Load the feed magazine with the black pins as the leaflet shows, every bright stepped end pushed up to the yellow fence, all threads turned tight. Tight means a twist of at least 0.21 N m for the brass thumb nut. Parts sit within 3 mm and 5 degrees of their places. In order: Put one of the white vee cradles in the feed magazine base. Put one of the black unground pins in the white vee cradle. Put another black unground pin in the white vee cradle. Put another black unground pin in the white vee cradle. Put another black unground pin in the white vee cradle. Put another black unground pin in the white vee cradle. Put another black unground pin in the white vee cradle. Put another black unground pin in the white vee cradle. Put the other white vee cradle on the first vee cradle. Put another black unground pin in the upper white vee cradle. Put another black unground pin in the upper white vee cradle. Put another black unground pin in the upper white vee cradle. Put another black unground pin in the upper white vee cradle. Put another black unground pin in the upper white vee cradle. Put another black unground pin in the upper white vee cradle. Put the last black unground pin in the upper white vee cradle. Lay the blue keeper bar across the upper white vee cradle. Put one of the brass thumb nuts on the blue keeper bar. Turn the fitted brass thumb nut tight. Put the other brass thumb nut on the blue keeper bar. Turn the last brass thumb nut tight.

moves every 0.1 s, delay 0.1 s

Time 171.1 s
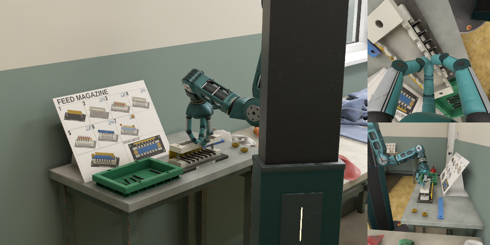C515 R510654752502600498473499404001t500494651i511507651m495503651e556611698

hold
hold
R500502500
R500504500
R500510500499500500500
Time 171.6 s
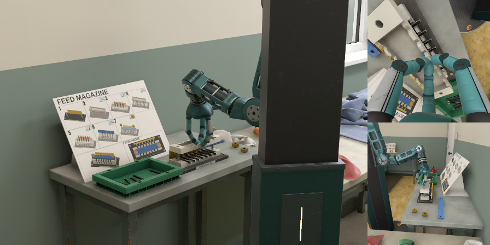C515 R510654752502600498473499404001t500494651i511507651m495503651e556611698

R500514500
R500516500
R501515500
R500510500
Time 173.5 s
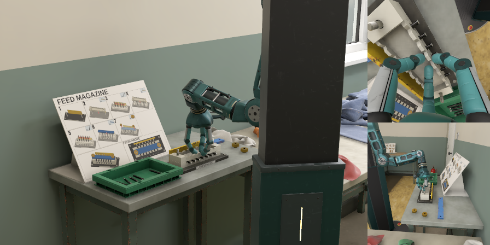C515 R510662752501600497473498404016t500483652i514508653m486508652e557612697

R500489500t500510496i488493493m512493494
R500481500501500500500t500500501i502501501m498501501
R500475500502500501500i506503503
R500474500
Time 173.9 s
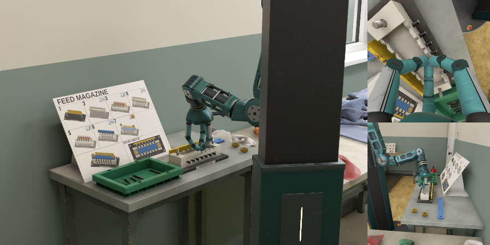C515 R510658751502600498473498404002t500489650i507504650m493504650e557612697

R500477500501500501500
R500483501
R500490500
hold
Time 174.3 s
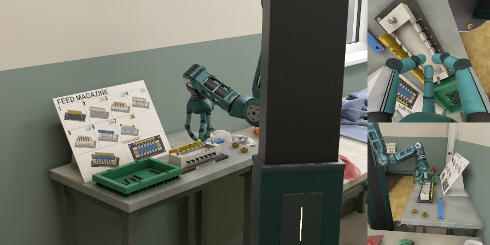C515 R510648752500600500473500404013t500485653i513508653m487507652e556611698

R500499500
hold
hold
B500500499
B500500489
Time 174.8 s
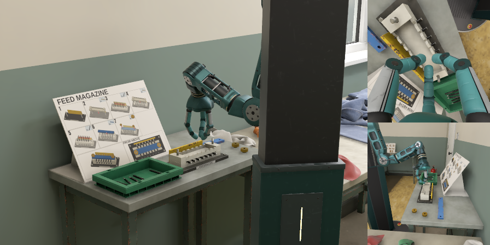C515 R510647752500600500473500404013t500485653i513508653m487507652e555611698

B500500471
R501500500 B500500455
B500500451
B500500460
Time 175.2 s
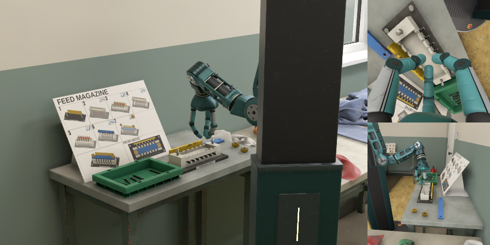C515 R515647756500600500467500406013t500485653i513508653m487507652e558611699

B500500479
hold
hold
hold
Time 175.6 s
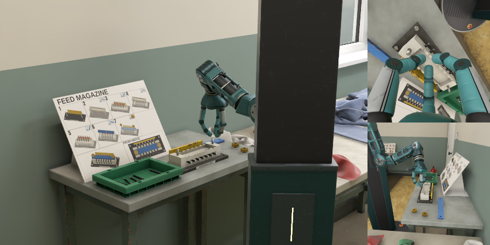C515 R523647760500600500460499408013t500485653i513508653m487507652e560611700

hold
R500500500
hold
hold
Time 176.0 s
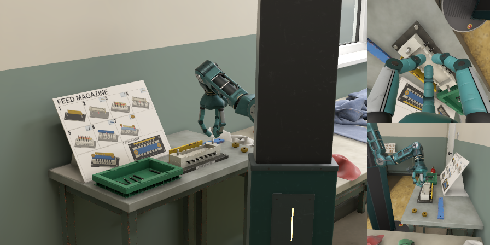C515 R522647759500600500460500408013t500485653i513508653m487507652e560611700

R498500498500504504500
R495501495500508508500
R491501491500513513500
R486502487499518518500
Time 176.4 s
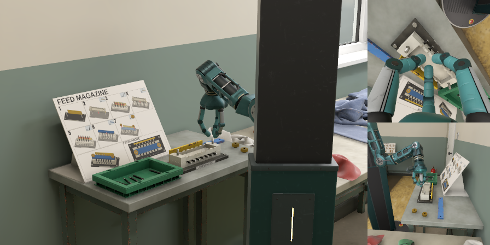C515 R521647758495600500455497411013t500485653i513508653m487507652e561612699

R482503483497524522500
R479503480494528524500
R477503479492533525500
R477504478490538525500
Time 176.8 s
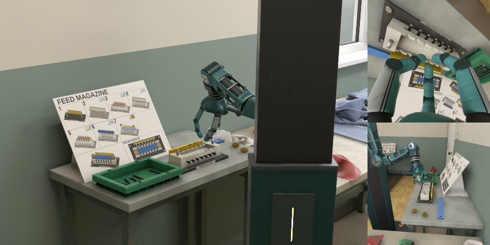C515 R513648752467594502433478429013t500485653i513508653m487507652e565612695

R477504478487541523500
R476503479485543522500
R475503479484545520500
R475504478482546517500
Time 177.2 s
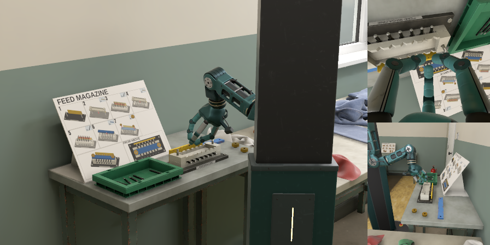C515 R503649743442580515419445479013t500485653i513508653m487507652e570613690

R475503479481546514500
R474502479479546512500
R473502479478547509500
R473502479477547507500
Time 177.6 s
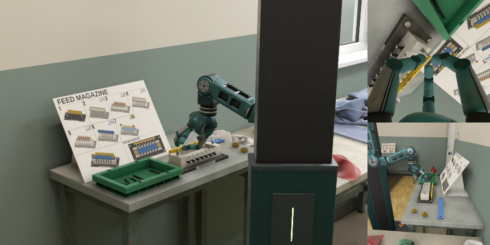C515 R493651735442574535440433543013t500485653i513508653m487507652e570613690

R473502480476546505500
R473502480474546504500
R472501480473545503500
R472502481472544501500
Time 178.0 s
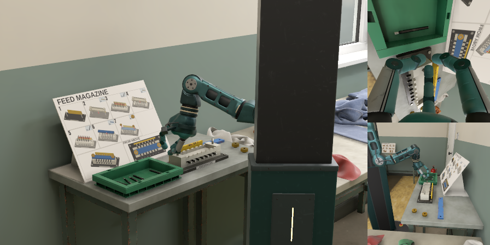C515 R483652727462583541490453587014t500485653i513508653m487507652e561612693

R472502482472541499500
R473503482472538498500
R474506482475532496500
R475510483478527495500
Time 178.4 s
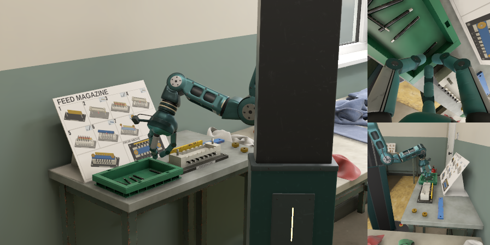C515 R472653718483596522544488589014t500485653i513508653m487507652e549609697

R477511485482520494500
R482512488487514494500
R487509491493507496500
R492507494
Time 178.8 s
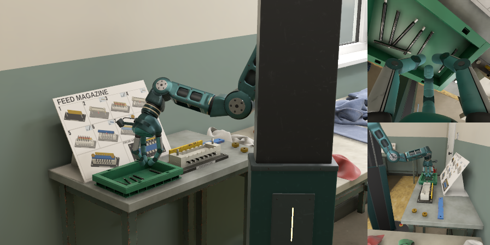C515 R463658711496600499569504573014t500485653i513508653m487507652e539606701

hold
R500501499
hold
hold
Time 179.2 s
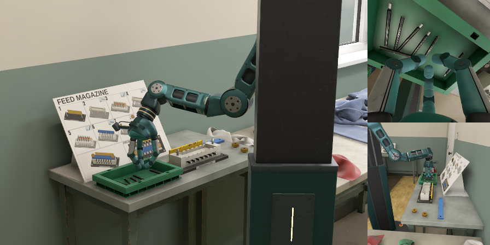C515 R461660709497600497570504571014t500485653i513508653m487507652e537605701

R500504501
R499508501
R499514501
R499518501
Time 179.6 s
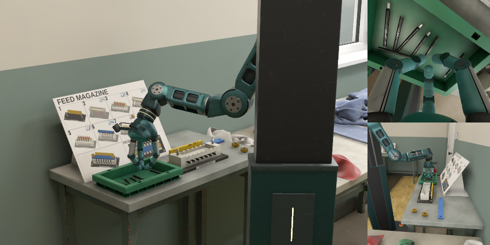C515 R461661709497600497570504571014t500485653i513508653m487507652e538605701

R500517500500501500500
R500514500
R501510500
R501507500
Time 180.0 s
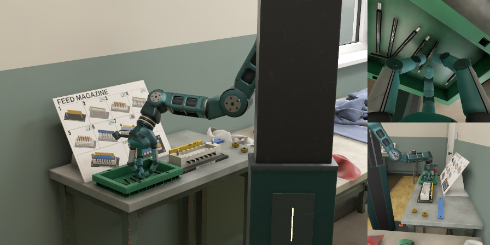C515 R461668710497600497571504571014t500485653i513508653m487507652e537604701

R500504500
hold
R500504499
hold
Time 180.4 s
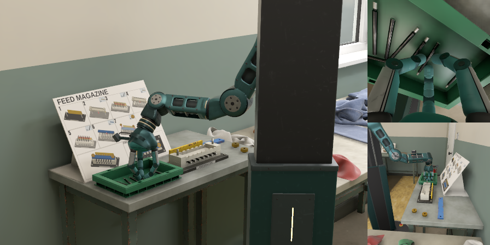C515 R461669710497600497571504571013t500485653i513507652m487507652e537604701

hold
Rt500503500i498499501m501499501
Rt500503499i498499499m502499499
Rt500506497i493496497m506496497
Rt500508496i490494495m510494495
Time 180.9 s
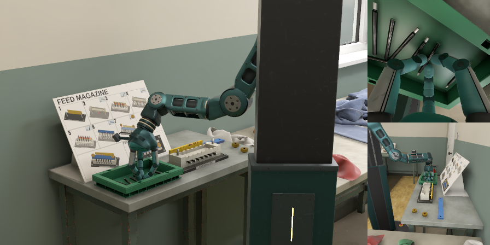C515 R461669710497600497571504571009t500488652i511506652m489507651e537604701

Rt500505498i495497498m505497498
hold
hold
R501501500
R501499500
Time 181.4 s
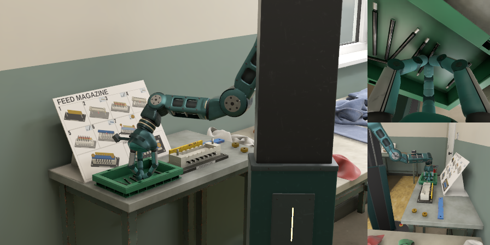C515 R461670710496600497571505571003t500489652i508505651m492505650e537604701

R501493500
R501487500
R501480500
R501477500
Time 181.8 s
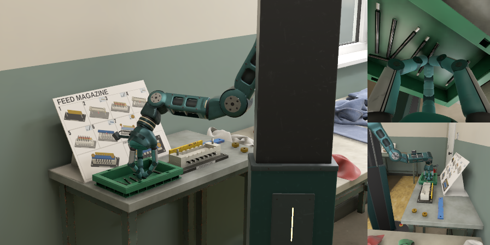C515 R461667710497600497571504571003t500489652i508505651m492505650e537605701

R500480500
R500486500
R499493500
hold
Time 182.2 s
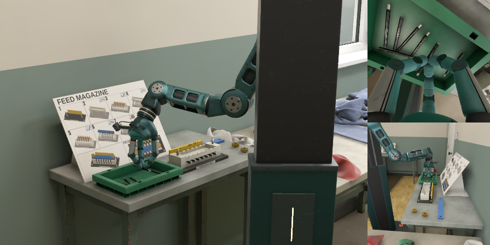C515 R461659710497600497571504571003t500489652i508505651m492505650e538605701

hold
hold
R502497501503496502500
R504493502507491504500
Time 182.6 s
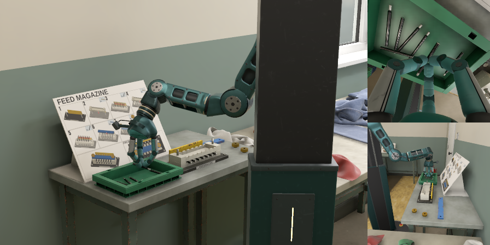C515 R461659710497600497571504571003t500489652i508505651m492505650e537605701

R507489504511486505500
R509485507515481506500
R512485509519476506500
R513485510521472505500
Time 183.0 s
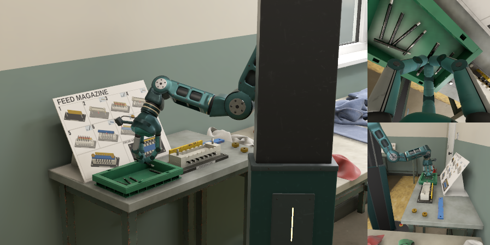C515 R463655712489599510556498583003t500489652i508505651m492505650e541607699

R513488510523468502500
R513491510524465501500
R513494510524463500500
R514495511524462499500
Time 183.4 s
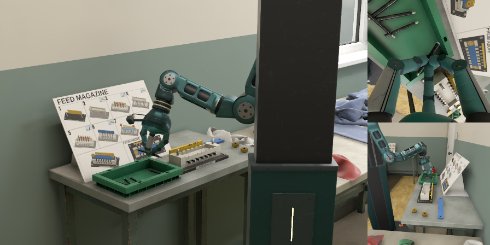C515 R468649717474591533517471594003t500489652i508505651m492505650e547609696

R514496511524462498500
R515498512523461498500
R516500512522461497500
R516500512521461496500
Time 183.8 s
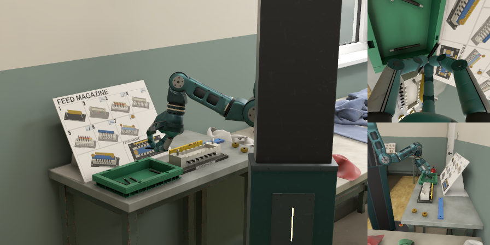C515 R473647722454579542469442575003t500489652i508505651m492505650e555611693

R515500512521462494500
R515500513520463493500
R515500513519463491500
R515500513518464489500
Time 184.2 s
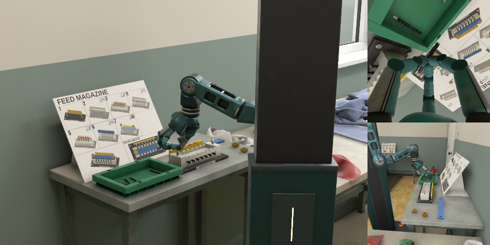C515 R480647726439571534435430529003t500489652i508505651m492505650e563612691

R514500512517465486500
R514500512515467485500
R514499512513469484500
R514499513511472482500
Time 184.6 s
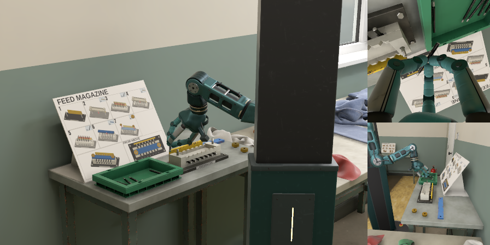C515 R486647731438576520422442477003t500489652i508505651m492505650e566613691

R513499513508475482500
R512501512505478482500
R511505512502482481500
R510510512499485481500
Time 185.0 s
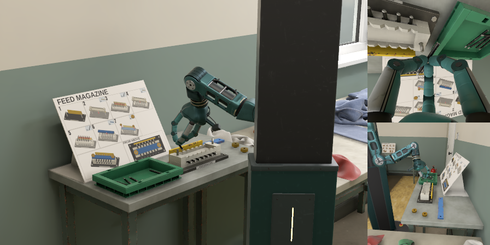C515 R492647736453588509426466443003t500489652i508505651m492505650e562612694

R506514512496488481500
R503518510494491482500
R501517508494494485500
R500515505494496489500
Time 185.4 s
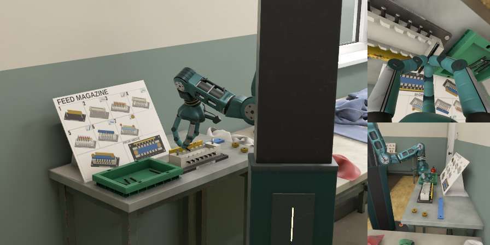C515 R495653741477597498430482431003t500489652i508505651m492505650e552610699

R499510503495498492500
R498507502497499495500
R498503502
R498502502
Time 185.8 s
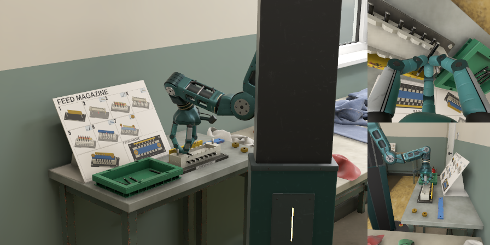C515 R495658742490599490431486429003t500489652i508505651m492505650e546608703

hold
R499500501
hold
hold
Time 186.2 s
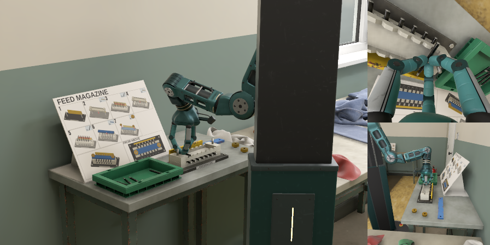C515 R495659743490599490431486429003t500489652i508505651m492505650e545607704

hold
Rt500503499i498499499m502499499
Rt500501499i501500500m499500500
Rt500497500i504502501m496502501
Rt500496501i505503502m495503502
Ri505503502
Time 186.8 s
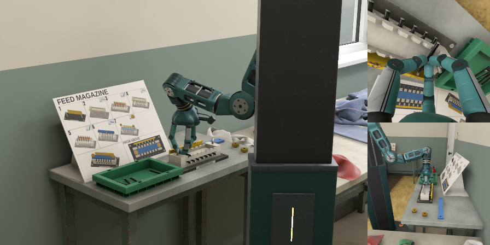C515 R494659743490599490431486429006t500488652i509505651m491505651e545607704

Ri503502501
R500499500
R500499500
R500495500501500501500
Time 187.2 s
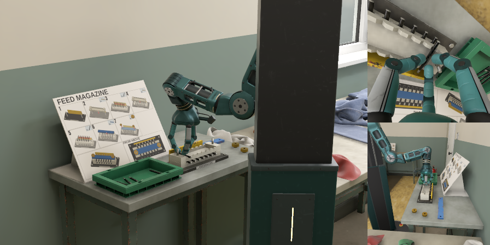C515 R494658743490599490431486429014t500484653i513508652m487507652e545607704

R500490499502499503500
R497484494503495504500
R492478488503489504500
R485474479503480503500
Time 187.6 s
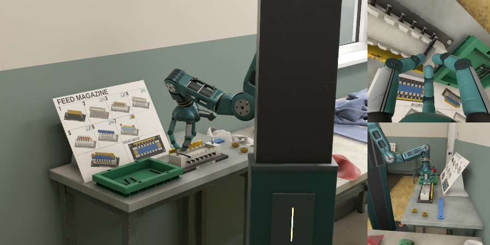C515 R493654742486599493435486425014t500484653i514508652m487508652e546608702

R478472470503471502500
R472476462503463501500
R468482458503458501500
R466490455503455501500
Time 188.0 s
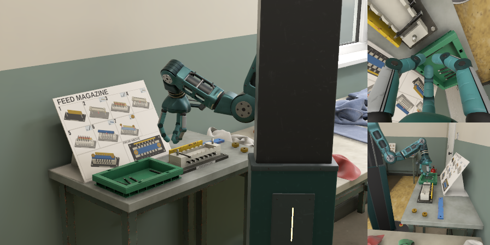C515 R484643729488599491473488404014t500484653i514508652m487508652e545608698

R465496453504453502500
R466503453504453503500
R467511455504455502500
R470520459503458498500
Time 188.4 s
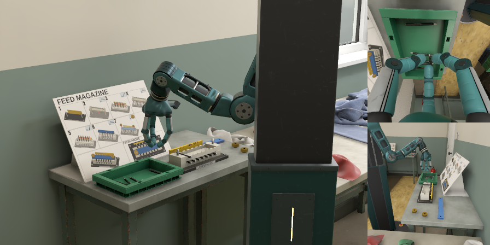C515 R470642710492599491538494408014t500484653i514508652m487508652e543608692

R472530463503461495500
R476533469503467494500
R481532475502475495500
R487524483500484496500
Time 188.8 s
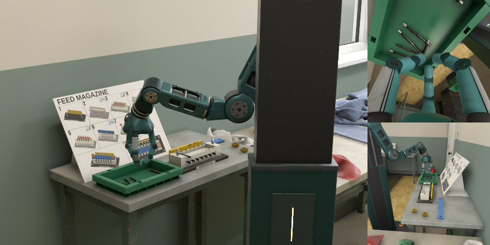C515 R460654695504600495578494438014t500484653i514508652m487508652e537606689

R493516490499492498500
R497508496
hold
hold
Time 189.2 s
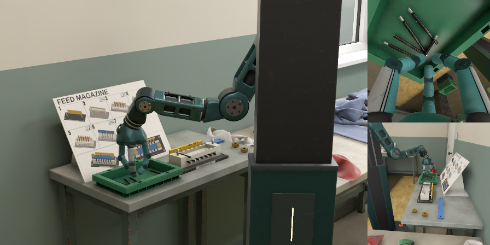C515 R457659692508600495584491447014t500484653i514508652m487508652e533604687

R500500500500500500500
hold
R500500500
R501502500
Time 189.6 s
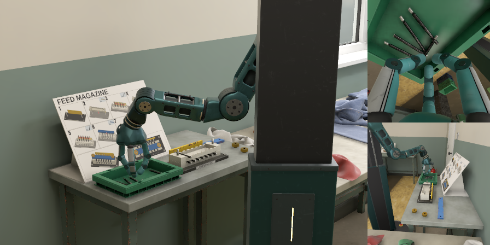C515 R457659692508600495584491447014t500484653i514508652m487508652e533604687

R501507500
R500511500
R500514500
R500513501
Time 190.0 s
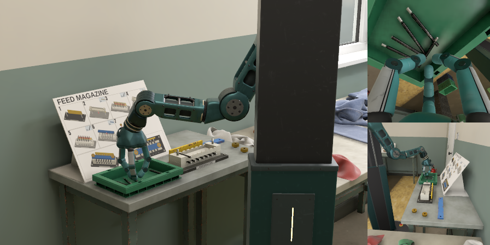C515 R457662692508600495584491447014t500484653i514508652m487508652e533604687

R500511501
R498507501
R495503502
R494501504
